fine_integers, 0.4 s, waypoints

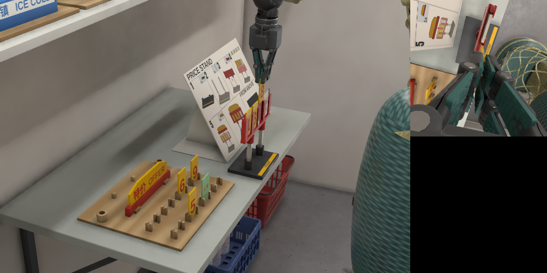R 557 -226 282, 0 0 -100, -100 -7 0, 3. Base. Camera -29 1239 866, 42 -79 -45, -88 -47 2
55654,-22552,28238,-22978,21389,34,326,0,0,0

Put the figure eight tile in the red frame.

55654,-22552,27238,-22832,21503,31,0,18,5,-6
